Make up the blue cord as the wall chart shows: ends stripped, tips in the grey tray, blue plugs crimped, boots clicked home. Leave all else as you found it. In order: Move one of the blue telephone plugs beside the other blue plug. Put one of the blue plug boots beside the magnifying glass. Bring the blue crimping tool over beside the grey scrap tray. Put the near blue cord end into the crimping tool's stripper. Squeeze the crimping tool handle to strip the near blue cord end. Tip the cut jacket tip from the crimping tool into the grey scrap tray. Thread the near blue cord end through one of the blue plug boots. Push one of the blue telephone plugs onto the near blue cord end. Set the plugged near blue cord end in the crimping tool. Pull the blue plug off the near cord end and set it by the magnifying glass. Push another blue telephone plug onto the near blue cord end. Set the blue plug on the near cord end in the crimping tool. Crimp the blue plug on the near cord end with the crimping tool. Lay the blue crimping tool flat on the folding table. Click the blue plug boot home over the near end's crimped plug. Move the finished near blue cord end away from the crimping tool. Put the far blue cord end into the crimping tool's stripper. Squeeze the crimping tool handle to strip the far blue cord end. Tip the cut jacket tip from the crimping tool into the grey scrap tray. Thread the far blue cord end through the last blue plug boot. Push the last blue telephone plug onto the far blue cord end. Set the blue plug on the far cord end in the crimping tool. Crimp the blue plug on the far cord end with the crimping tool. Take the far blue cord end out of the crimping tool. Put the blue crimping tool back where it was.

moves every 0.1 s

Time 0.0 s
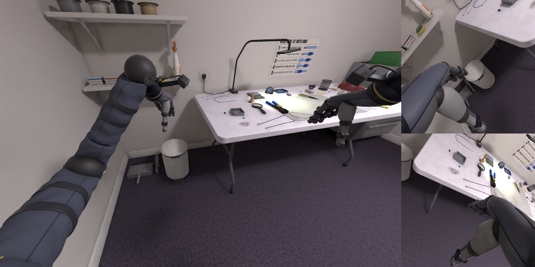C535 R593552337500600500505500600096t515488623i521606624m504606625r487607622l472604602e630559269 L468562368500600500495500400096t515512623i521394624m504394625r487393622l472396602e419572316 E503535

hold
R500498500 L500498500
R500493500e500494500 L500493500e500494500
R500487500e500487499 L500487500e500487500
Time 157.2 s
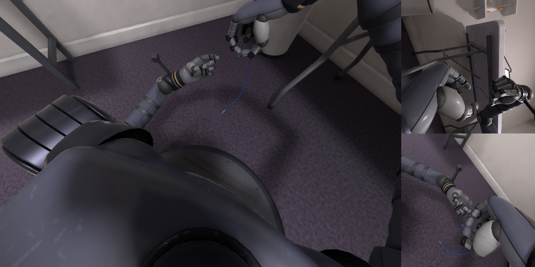C566 R526559338500600500424500565000t518537607i519552608m507545563r489543556l478542551e601546280 L508574351562442446435500424017t515476624i515431626m506456575r490459566l479461560e420619293 E531566

hold
hold
R501501499
hold
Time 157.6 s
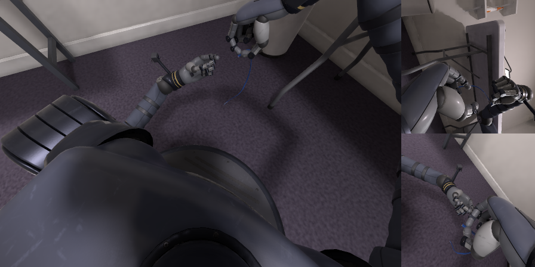C566 R526559338500600500424500565000t518537607i519552608m507545563r489543556l478542551e602546280 L508575351562443446435500424017t515476624i515431626m506456575r490459566l479461560e420619293 E531566

hold
hold
hold
hold
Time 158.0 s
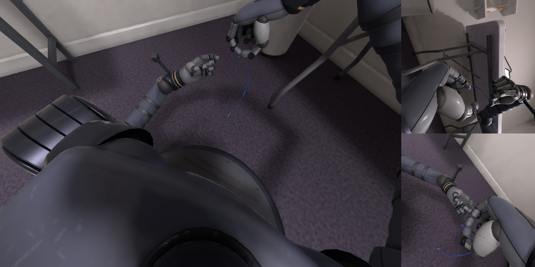C566 R526559338500600500424500565000t518537607i519552608m507545563r489543556l478542551e602546280 L508574351562443446435500424017t515476624i515431626m506456575r490459566l479461560e420619293 E531566

hold
hold
hold
hold
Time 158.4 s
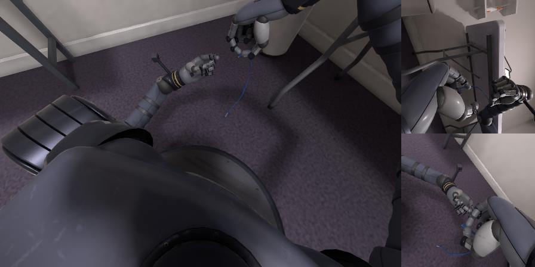C566 R526559338500600500424500565000t518537607i519552608m507545563r489543556l478542551e602546280 L508575351562443446435500424017t515476624i515431626m506456575r490459566l479461560e420619293 E531566

hold
hold
hold
hold
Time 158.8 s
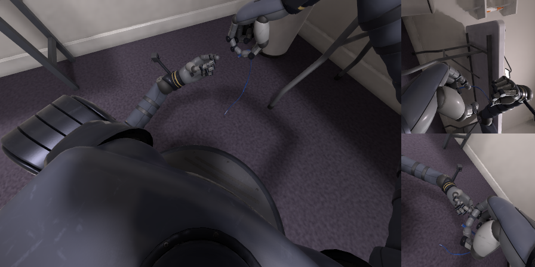C566 R526559338500600500424500565000t518537607i519552608m507545563r489543556l478542551e602546280 L508575351562443446435500424017t515476624i515431626m506456575r490459566l479461560e420619293 E531566

hold
hold
hold
hold
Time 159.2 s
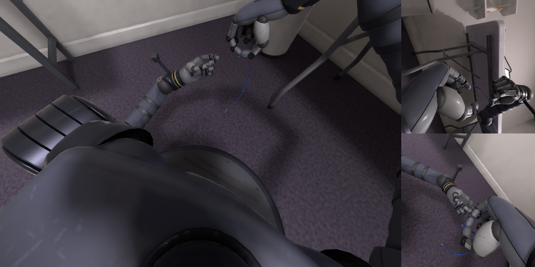C566 R526559338500600500424500565000t518537607i519552608m507545563r489543556l478542551e602546280 L508575351562443446435500424017t515476624i515431626m506456575r490459566l479461560e420619293 E531566

hold
hold
hold
hold
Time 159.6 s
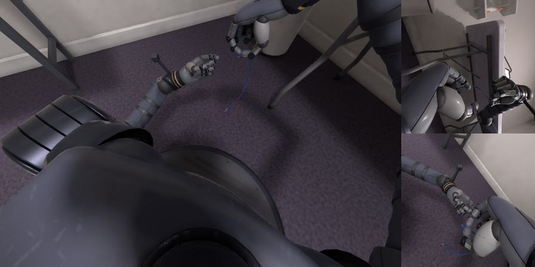C566 R526559338500600500424500565000t518537607i519552608m507545563r489543556l478542551e602546280 L508575351562443446435500424017t515476624i515431626m506456575r490459566l479461560e420619293 E531566

hold
hold
hold
hold
Rt499505497i500497498
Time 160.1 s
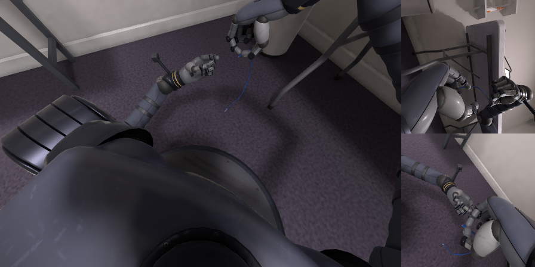C566 R526559338500600500424500565000t518537607i519552608m507545563r489543556l478542551e602546280 L508575351562443446435500424017t515476624i515431626m506456575r490459566l479461560e420619293 E531566

Rr500500501l501500501
Rt499504497m500500501
Rr500500501l501499501
Rr500500501
